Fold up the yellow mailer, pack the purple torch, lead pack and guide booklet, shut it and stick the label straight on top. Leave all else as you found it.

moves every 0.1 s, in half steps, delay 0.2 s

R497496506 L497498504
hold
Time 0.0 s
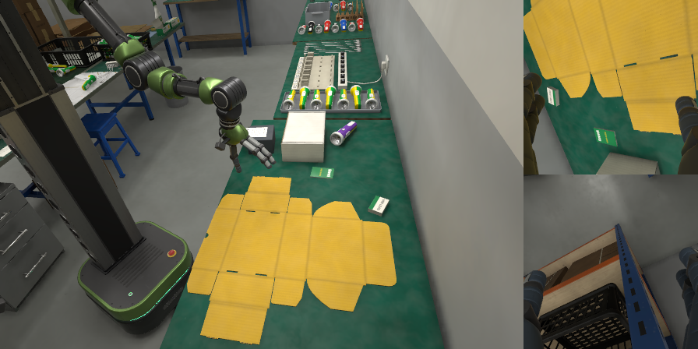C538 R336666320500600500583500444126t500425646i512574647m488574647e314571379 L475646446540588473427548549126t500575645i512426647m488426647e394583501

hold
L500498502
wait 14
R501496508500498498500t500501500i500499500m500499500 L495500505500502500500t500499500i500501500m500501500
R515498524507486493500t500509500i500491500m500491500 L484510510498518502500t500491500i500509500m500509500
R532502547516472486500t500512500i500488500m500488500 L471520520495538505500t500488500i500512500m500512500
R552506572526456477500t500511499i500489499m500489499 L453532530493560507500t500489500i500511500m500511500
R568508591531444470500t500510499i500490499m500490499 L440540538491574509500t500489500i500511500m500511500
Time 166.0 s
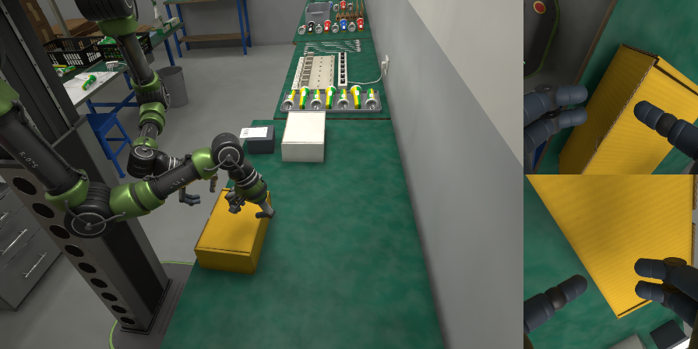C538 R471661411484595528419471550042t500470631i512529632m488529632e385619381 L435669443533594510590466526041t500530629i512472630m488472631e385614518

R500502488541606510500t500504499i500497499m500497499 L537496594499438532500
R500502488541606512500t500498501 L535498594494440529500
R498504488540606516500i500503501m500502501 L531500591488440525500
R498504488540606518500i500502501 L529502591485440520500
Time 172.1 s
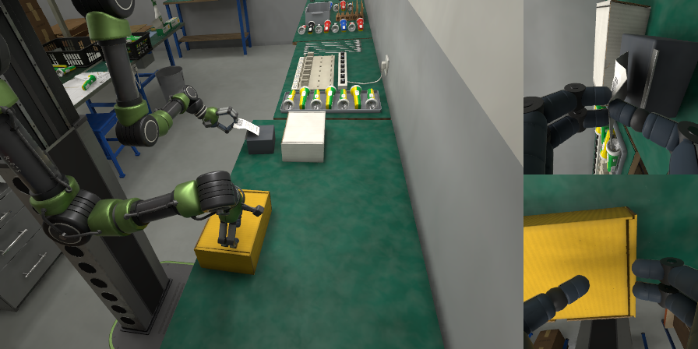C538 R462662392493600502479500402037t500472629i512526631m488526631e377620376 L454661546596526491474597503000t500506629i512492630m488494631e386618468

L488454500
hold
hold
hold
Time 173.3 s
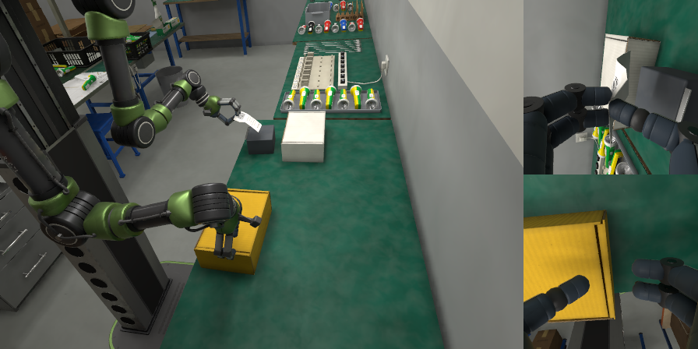C538 R460662382493600502479500402037t500472629i512526631m488526631e376620376 L460649534591535477465594503000t500506629i512493630m488494631e383618466

L557488385505516533500t500496498i500504498
L551490386510510530500m500504498
L544492389513504524500
L536492390516500518500
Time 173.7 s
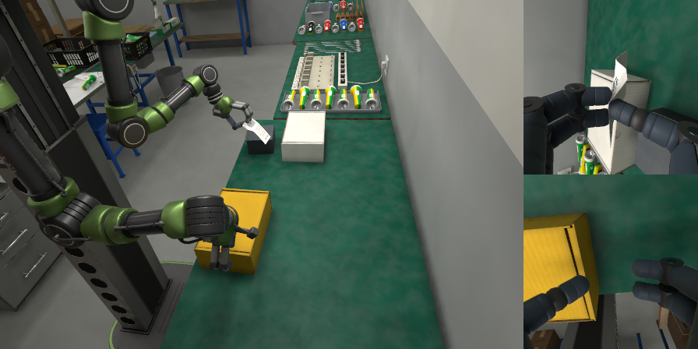C538 R459662375493600502479500402037t500472629i512526631m488526631e376620376 L471648514579552468448585509000t500506629i512493630m488494631e376618470

L530494391516494514500m500503499
L524492392517490509500
L518492393516488502500
L509492394517486496500m500504498
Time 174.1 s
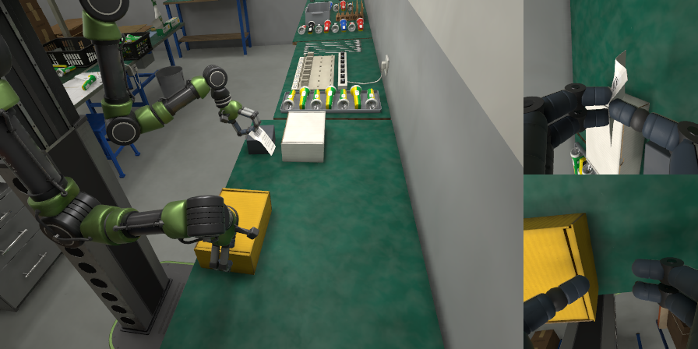C538 R459662375493600502479500402037t500472629i512526631m488526631e376620376 L477647496573564474438577515000t500506629i512493630m488494631e370618476

L503492395514484490500m500503498
L495492396512484486500t500497499i500503498
L489492397509484481500
L483490396505486479500t500496498i500504498
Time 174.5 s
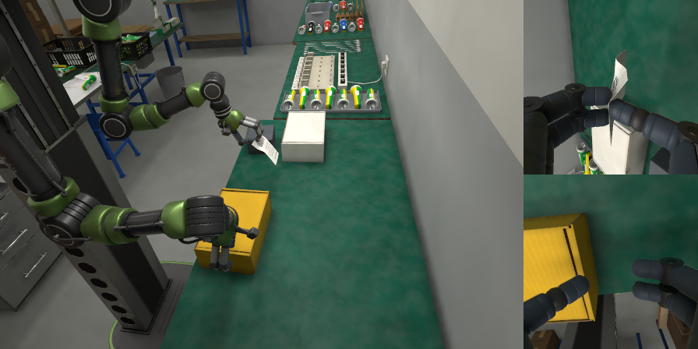C538 R459662375493600502479500402037t500472629i512526631m488526631e376620376 L479646480575564486438577517000t500506629i512493630m488494631e365617485

L477490396502488474500t500497498
L471492395498490473500t500496498
L463496394494494473500t500496497i500504497m500504498
L455498390492498473500
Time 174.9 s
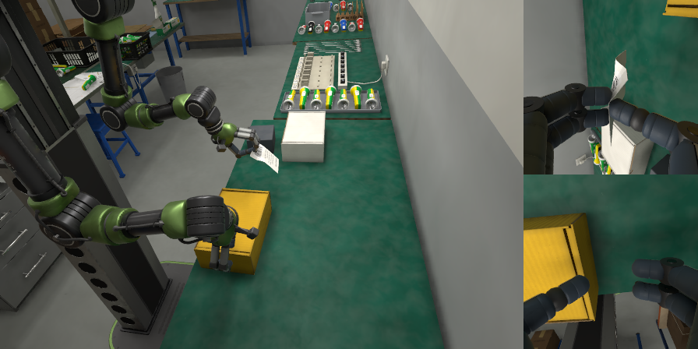C538 R459662375493600502479500402037t500472629i512526631m488526631e376620376 L477645463583555495446583515000t500506629i512493630m488494631e363615496

L445502389490502474500
L436506386490506474500t500496498
L428510384487510476500i500504498m500503498
L423514388487514478500
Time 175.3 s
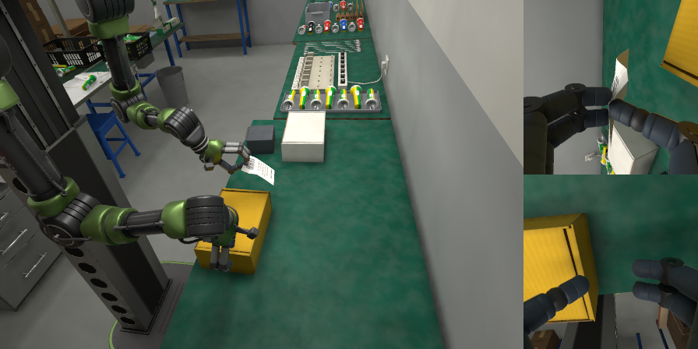C538 R459662375493600502479500402037t500472629i512526631m488526631e376620376 L470644445591542495459590511000t500506629i512493630m488494631e367615507

L420516393487516480500m500504498
L426516408488516484500
L436512424490516486500t500497498m500503498
L457508451t500496498
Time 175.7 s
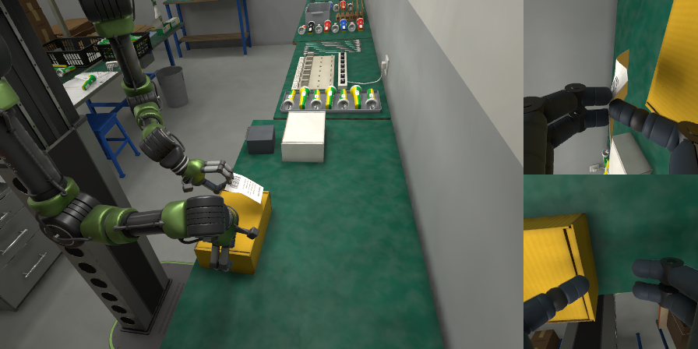C538 R459662375493600502479500402037t500472629i512526631m488526631e376620376 L459646427595530486471595508000t500506629i512493630m488494631e377615513

Lt500497499i500503498m500502499
hold
L496500499498502500500
hold
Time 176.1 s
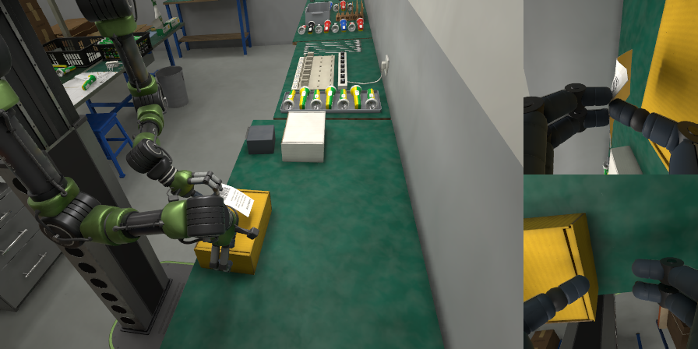C538 R459662375493600502479500402037t500472629i512526631m488526631e376620376 L452648419595525480476597506000t500506629i512493630m488494631e383616513

hold
hold
R501498522 L498524502
R506498543 L500548502
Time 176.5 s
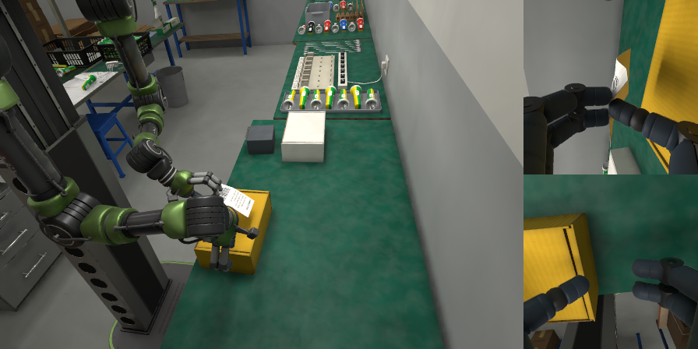C538 R459662375493600502479500402037t500472629i512526631m488526631e376620376 L452648419595525479476597505000t500506629i512493630m488494631e383616513

R511498566 L500560502
R513498577 L498556502
R511498576 L496548501501500506500
R508498568 L494540501504500515500
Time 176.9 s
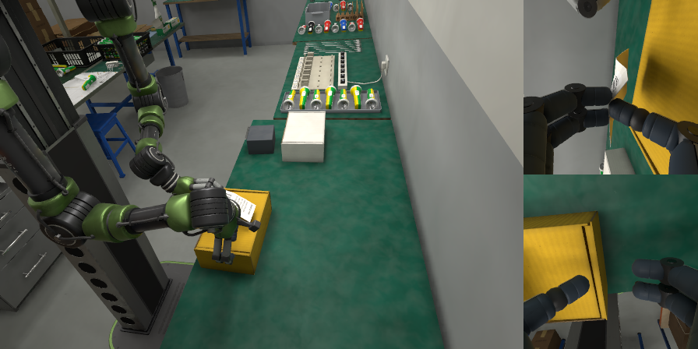C538 R460662382493600501479500402037t500472629i512526631m488526631e376620376 L452655419595524479476597505000t500506629i512493630m488494631e383616513

R504500545 L492538501506500527500
R504500529 L490536503509500536500
R508502542 L490534501510500544500
R517506567 L492532501511500548500
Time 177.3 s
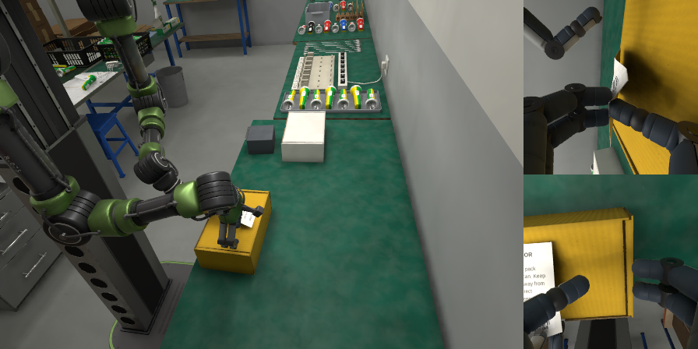C538 R462662392493600501479500402037t500472629i512526631m488526631e377620376 L452662419592533480467594507000t500506629i512493630m488494631e383616511

R523514594 L494530499511500550500
R523522608 L498526500509500548500
R520532600 L498516500507500535500
R515540581
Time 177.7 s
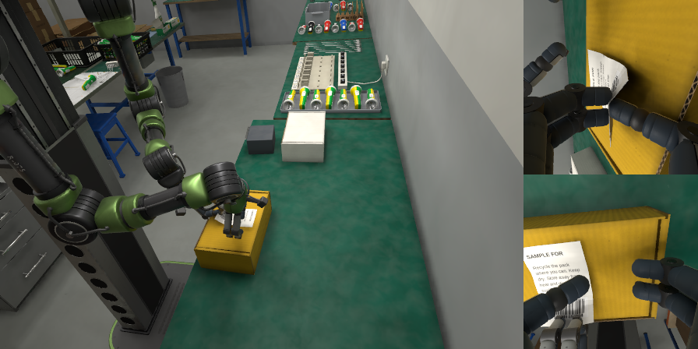C538 R465664403493600501479500402037t500472629i512526631m488526631e379620377 L450668419580557483444582512000t500506629i512493630m488494631e381617506

R509542550
R502542525 Lm500504497
R499538508 Lt500497498
R498532502 Li500504498
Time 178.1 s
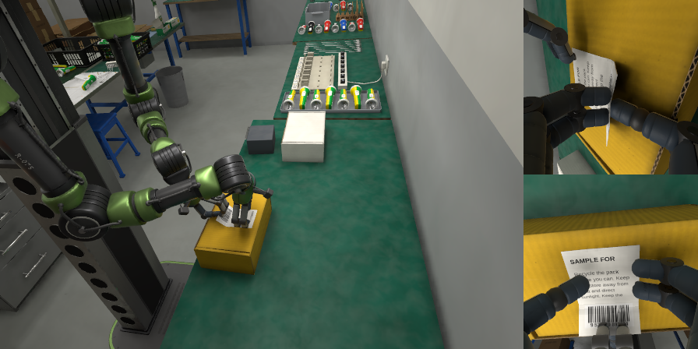C538 R467670415493600501479500402037t500472629i512526631m488526631e383619379 L450670419573567484435574514000t500506629i512492630m488493631e381618502

R498522500
R498514500t500500501 Lt500496498
R498502500 Lt500495497i500504498m500505497
R492488501t500499502
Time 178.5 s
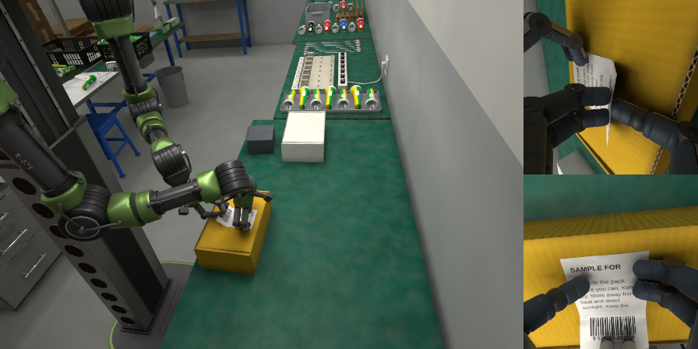C538 R467673416494600502479500402037t500473628i512527629m488526631e383619379 L450670419573567485435574514000t500507630i512493630m488493631e381618502

R469480506i500499502
R446478512
R446490510 L498498502
R465508507
